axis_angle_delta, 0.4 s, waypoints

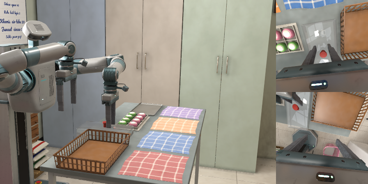R 403 -333 201, 0 0 -100, 0 -100 0, 128. L 559 -157 65, 0 0 -100, -6 -100 0, 50. Base. Camera 1005 -1646 569, -20 96 -21, 98 20 2

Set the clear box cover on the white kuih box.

right rotation: -0.86 -0.45 0.24 0.1
left position: -2.9 0.0 -0.1; rotation: 0.13 0.17 0.98 0.5
